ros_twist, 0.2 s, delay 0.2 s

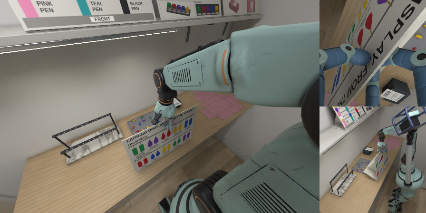R 300 -23 310, -1 1 -100, 100 -1 -1, 0, tips 0 -12 133, 5 3 133, -6 3 133. Base. Camera 42 167 739, 61 -38 -70, -53 -85 0

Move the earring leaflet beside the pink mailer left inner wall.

twist: {linear: {x: -0.001, y: -0.246, z: 0.001}, angular: {x: 0.00, y: 0.00, z: 0.00}}
gripper: {position: 0.000}
thumb: {thumb_x: 0.000, thumb_y: 0.000, thumb_z: 0.000}
index: {index_x: 0.000, index_y: 0.000, index_z: 0.000}
middle: {middle_x: 0.000, middle_y: 0.000, middle_z: 0.000}
cmd_vel: {linear: {x: 0.000, y: 0.000}, angular: {z: 0.00}}
